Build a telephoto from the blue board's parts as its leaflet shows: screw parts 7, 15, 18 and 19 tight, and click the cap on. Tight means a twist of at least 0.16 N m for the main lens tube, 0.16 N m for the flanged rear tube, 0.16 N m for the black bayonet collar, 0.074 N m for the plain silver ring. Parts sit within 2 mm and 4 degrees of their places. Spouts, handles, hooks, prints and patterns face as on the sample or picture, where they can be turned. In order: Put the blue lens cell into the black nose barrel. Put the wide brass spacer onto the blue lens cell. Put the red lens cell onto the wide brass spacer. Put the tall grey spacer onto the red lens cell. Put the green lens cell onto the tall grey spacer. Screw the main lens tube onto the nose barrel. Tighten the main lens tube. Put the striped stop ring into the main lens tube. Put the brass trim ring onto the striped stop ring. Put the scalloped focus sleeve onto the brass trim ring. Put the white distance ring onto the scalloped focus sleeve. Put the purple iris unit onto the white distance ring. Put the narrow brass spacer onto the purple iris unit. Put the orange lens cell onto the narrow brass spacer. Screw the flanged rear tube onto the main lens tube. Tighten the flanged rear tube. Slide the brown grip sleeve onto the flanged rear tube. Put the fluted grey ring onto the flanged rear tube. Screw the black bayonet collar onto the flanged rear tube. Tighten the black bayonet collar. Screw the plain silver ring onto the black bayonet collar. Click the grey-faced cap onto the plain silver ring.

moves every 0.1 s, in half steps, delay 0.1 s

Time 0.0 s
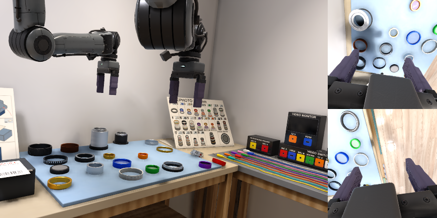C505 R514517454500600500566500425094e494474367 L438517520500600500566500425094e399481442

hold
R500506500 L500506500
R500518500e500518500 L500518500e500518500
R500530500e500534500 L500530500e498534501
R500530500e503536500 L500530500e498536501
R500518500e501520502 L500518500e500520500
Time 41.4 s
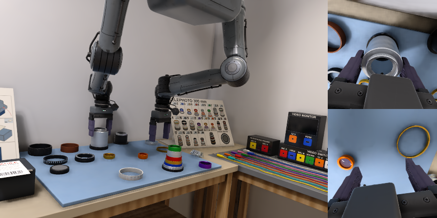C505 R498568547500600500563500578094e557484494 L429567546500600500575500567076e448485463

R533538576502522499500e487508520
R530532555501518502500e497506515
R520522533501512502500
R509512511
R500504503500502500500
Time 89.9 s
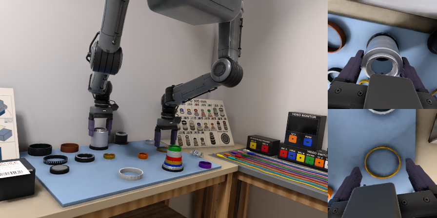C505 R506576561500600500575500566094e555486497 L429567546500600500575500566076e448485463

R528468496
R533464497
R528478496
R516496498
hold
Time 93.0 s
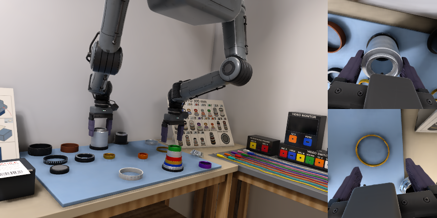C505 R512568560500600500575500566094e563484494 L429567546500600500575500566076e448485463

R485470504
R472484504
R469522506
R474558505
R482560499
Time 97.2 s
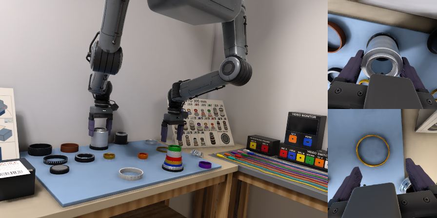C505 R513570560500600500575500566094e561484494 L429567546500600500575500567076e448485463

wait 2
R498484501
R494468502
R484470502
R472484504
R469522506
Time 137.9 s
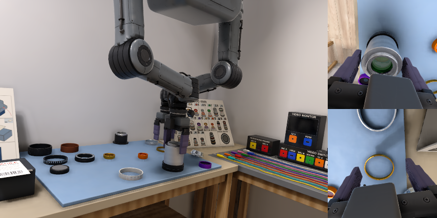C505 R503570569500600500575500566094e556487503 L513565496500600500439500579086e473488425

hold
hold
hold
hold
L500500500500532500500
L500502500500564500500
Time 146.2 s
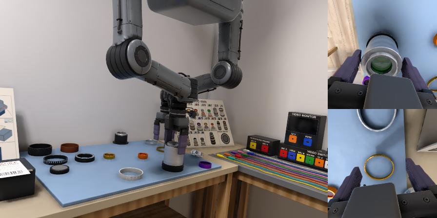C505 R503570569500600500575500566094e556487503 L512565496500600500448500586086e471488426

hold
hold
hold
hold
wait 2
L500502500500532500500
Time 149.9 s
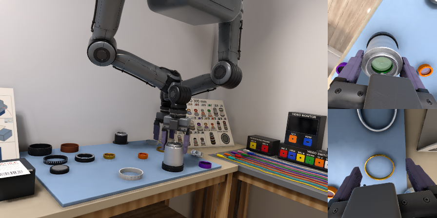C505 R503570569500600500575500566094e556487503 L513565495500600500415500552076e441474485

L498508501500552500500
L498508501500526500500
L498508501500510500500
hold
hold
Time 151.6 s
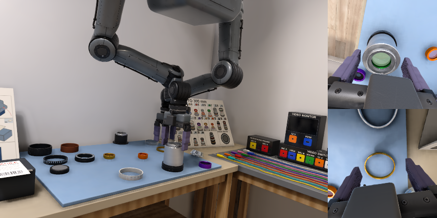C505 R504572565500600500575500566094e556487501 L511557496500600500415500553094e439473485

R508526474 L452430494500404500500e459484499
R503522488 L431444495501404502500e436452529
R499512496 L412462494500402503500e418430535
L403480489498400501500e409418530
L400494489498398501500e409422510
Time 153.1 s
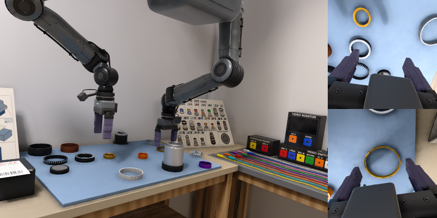C505 R505576561500600500575500566094e555486498 L439557488500600500568500426094e390450443

L409540490500400500500e500498444
L410542488500400500500e503500455
L411544490501400502500
L415544492501400502500
L417544491500402500500
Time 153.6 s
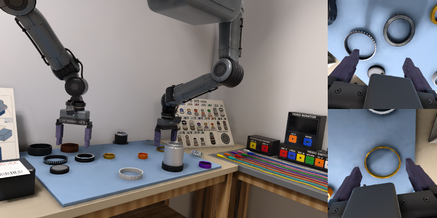C505 R505576561500600500575500566094e555486498 L414569486500600500599500514094e391451431

L435538492500418500500
L459528496500438500500
L483516501500466500500e504506502
Le498500504
L498500501501498502500
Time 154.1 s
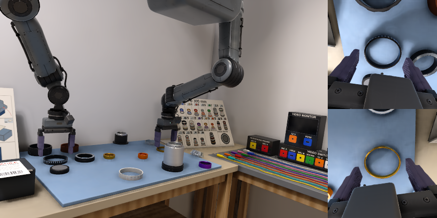C505 R505576561500600500575500566094e555486498 L404575485500600500581500559094e393454430

hold
hold
L500512503500502500500
L501526504
L502530503
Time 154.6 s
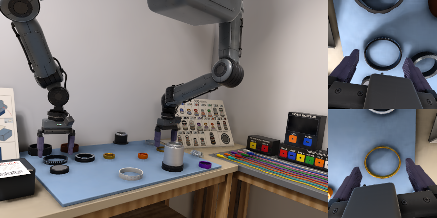C505 R505576561500600500575500566094e555486498 L404578485500600500581500559094e394456431

L501524502
L498514501
hold
L500500500
L499500498500500500475
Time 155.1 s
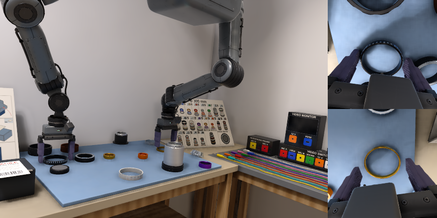C505 R505576561500600500575500566094e555486498 L404581486500600500581500559094e396458433

hold
L500500500
hold
hold
hold
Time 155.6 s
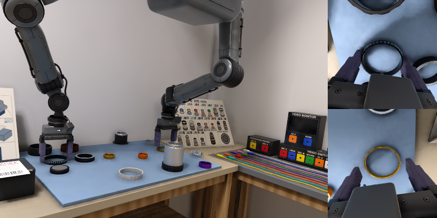C505 R505576561500600500575500566094e555486498 L404582485500600500581500559082e396458433

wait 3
Le516514485
Le526526472
Le531528471
Le530526474
Le532526476
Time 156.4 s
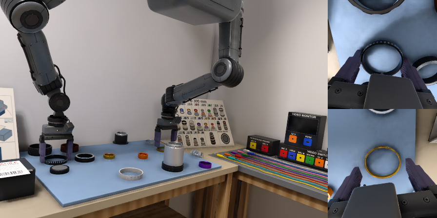C505 R505576561500600500575500566094e555485498 L404581485500600500581500559082e402463427

Le533528477
Le535528480
L501500502e537526482
Le538526483
Le542526485
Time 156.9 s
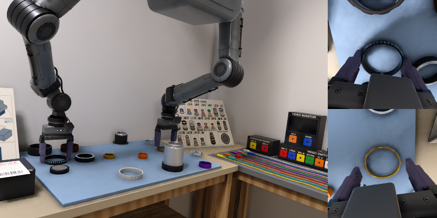C505 R505576561500600500575500566094e555486498 L404581486500600500581500559082e412471421

Le543526487
Le544526489
Le547526492
Le551526494
Le550524496
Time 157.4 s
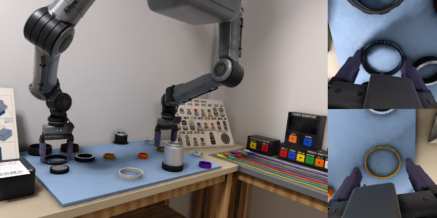C505 R505576561500600500575500566094e555486498 L404581485500600500581500559082e424478419

Le550524499
Le551522501
Le552520502
Le553518507
Le552518508
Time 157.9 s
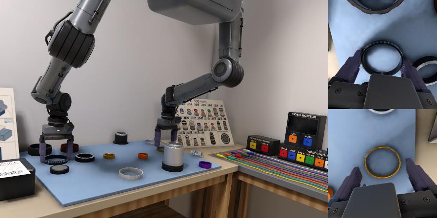C505 R505576561500600500575500566094e555486498 L404581485500600500581500559082e439484419

Le550516509
L501494502500498500500e545512509
L501478502500492500500e535506503
L510456503500488500500
L528432504500482500500
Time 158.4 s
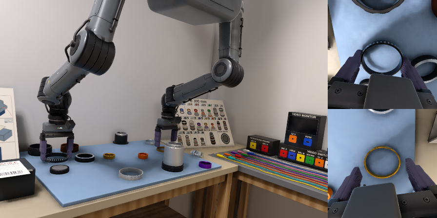C505 R505576561500600500575500566094e555486498 L405576486500600500578500563082e451486421

L552426505498478501500
L573436507498476501500
L586448510500476500500
L594458511500476500500
L597466511500476500500
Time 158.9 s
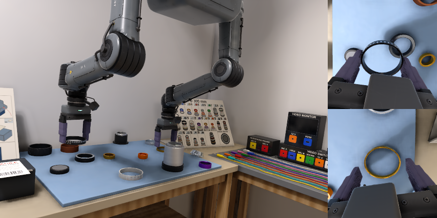C505 R505576561500600500575500566094e555486498 L424560487499600500562500578082e471486416

L599472510500476500500
L600478511502476499500
L603484512502478499500
L603486512500478500500
L601488510499476498500
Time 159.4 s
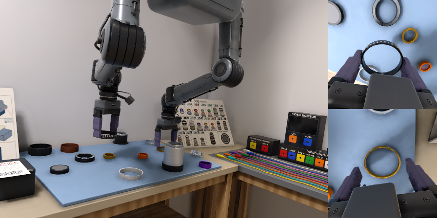C505 R505576561500600500575500566094e555486498 L452554490499600500543501590082e466481404

L603490512500476497500
R501500502 L605494512502478499500
L601496510500478500500
L601498510500476500500
L605498512502476499500
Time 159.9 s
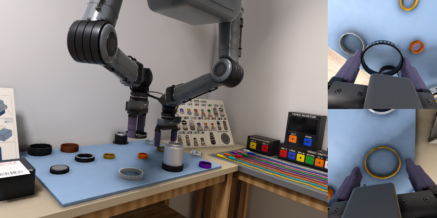C505 R505576562500600500575500566094e555486498 L480552493499600500521500598082e450483409

L604500510500478497500
L604504510500478497500
L603506509500476500500
L585508508500478500500
L560508506500484500500
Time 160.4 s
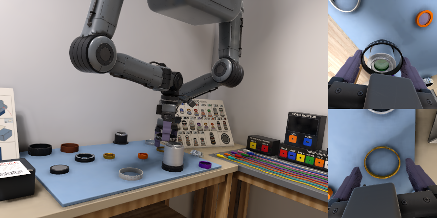C505 R505576562500600500575500566094e555486498 L507553495499600500499500600082e450488427

L535508503499490498500
L514504502
hold
hold
hold
R500512500 L500514500
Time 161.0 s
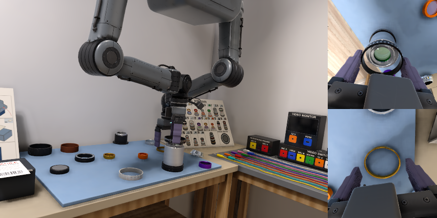C505 R505576562500600500575500566094e555486498 L512554496500600499495501600082e452488429

R500522500 L500526500
R500524500 L500524500
R500520500500498500474 L500518500
R500512500 L500526500
R500504500500500500500 L500536500
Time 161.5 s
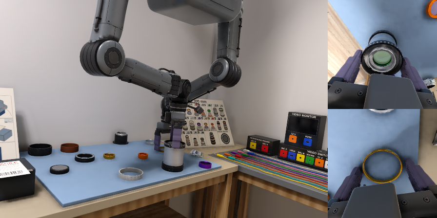C505 R505582562500600500574500567094e553486498 L512560496500600499495501600082e454488429

L500544500e502502509
L500548500e501502512
L498546501e508502507
L500540500e509502505
L500530500e506500505
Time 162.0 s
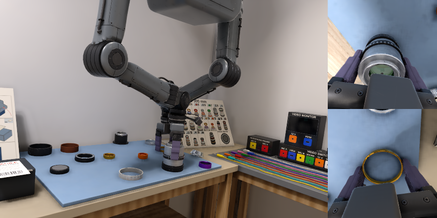C505 R505582562500600500575500567081e553486498 L512572496500600499495501600082e456489431

L500518500501500502512e504500505
L500508500
hold
hold
hold
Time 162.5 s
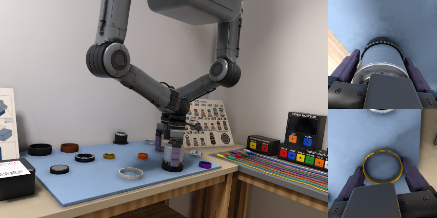C505 R505582562500600500575500567081e553486498 L512576496500600500495500600094e457489432

hold
L500484500
L500462500
L497434500
R500498500 L493412501
R501484492500502500500 L474406502
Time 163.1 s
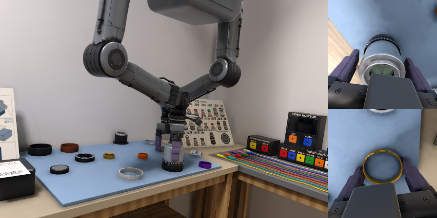C505 R505582562500600500575500567081e553486498 L512565496500600500495500600094e453488429

R503468480500504500500 L452412504
R504452456500506500500 L430430504
R506440432500508500500 L414448506
R509440417500508500500 L402466505
R512444410499508498500 L398480505500500500500
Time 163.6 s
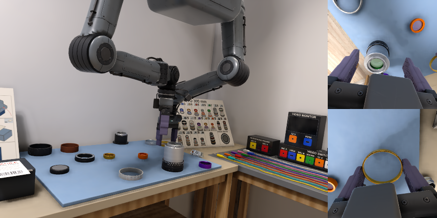C505 R506570550500600501578500562081e565482491 L494545497500600500495500600094e449485417

R510448409499510498500 L395490508
R511452406500510500500 L395498508
R510456401500508500500 L393504509
R511460400497508500500e540492512 L395510508
R511464400499508498500e521488488 L393514509
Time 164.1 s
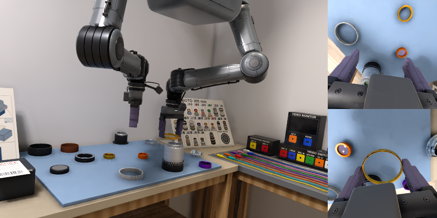C505 R509556524500600501583500556081e581478491 L465544499500600500495500600094e461484409

R511472400500508500500e504466436 L396516510
R510486399500506500500e498446403 L396520507
R510498409500504500500e504448421 L396522507
R506514440500502500500e510468464 L396524510
R502524470 L397524511
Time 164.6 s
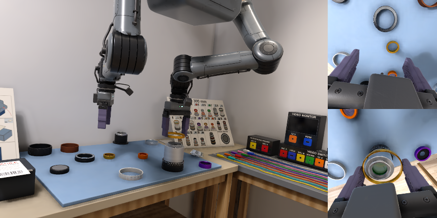C505 R512552498500600500586500551081e582468475 L437549501500600500495500600094e472486419

R500518490 L397526511
L398530508
L399532507
L399532507
L401534506
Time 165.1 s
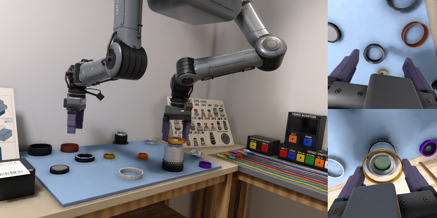C505 R512555496500600500586500551081e583467475 L409557503500600500495500600094e465489436

L402536507
L406540507
L414542506e425492537
L437538503e438490525
L463528501e461492515
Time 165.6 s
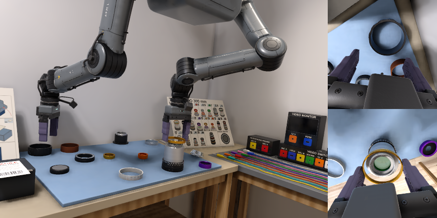C505 R512555496500600500586500551081e583468475 L383568505500600500495500600094e447488448

L486516501
hold
L500500500
hold
R500502500 L500502500
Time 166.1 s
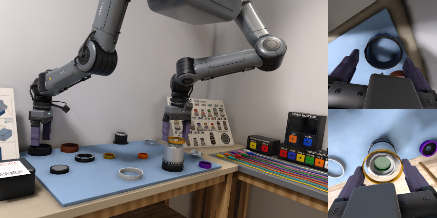C505 R512555496500600500586500551081e583468475 L380571505500600500495500600094e445487449

R502506499 L497508502
R500510497 L494518505
R500514497 L496528505
R500518500 L498534501
R500516500 L500530500
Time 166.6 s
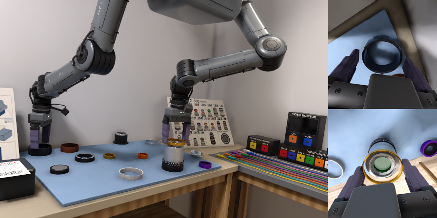C505 R512558495500600500586500551081e583468475 L379576506500600500495500600094e442486451

R500514500 L500522500500500500477
R500520500 L500512500
R500530500
R500536500
R500538500
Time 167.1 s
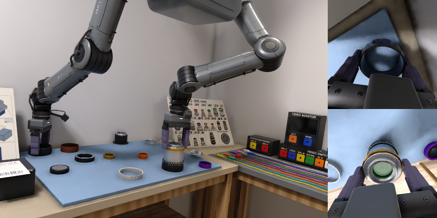C505 R512564495500600500586500551081e582468476 L379580506500600500495500600084e440486452

R500536500
R500532500
R500522500
R500514500500500500513
R500508500
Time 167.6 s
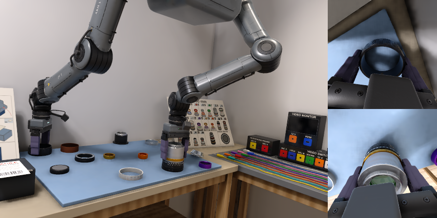C505 R512572495500600500586500551081e580469476 L379580506500600500495500600084e440486452

hold
hold
hold
hold
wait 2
R500482500 L507484499
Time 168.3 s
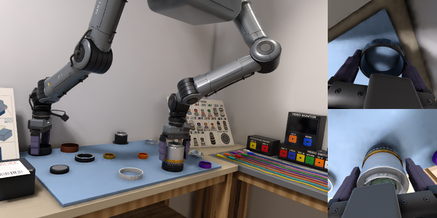C505 R512573495500600500586500551094e580470476 L379580506500600500495500600084e440486452

R500460500500498500500 L519466498
R503432500500494500500 L549454495
R505410504500492500500 L576450494
R513400510500492500500 L596454494
R523406520500492500500e501476472 L601460493
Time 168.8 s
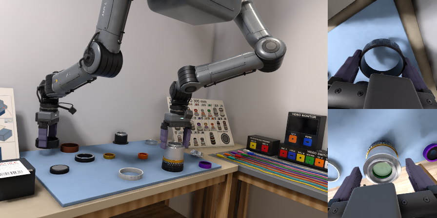C505 R513556496500600500584500554094e585468477 L392569505500600500495500600084e456489442

R542434538499494498500e502460450 L604466493
R562466554500494497474e524468479 L605470492
R570502567502492499500e558482523 L606474494
R569530570502492499500e579482543 L606476494
R565546564502494499500e573474532 L601480493
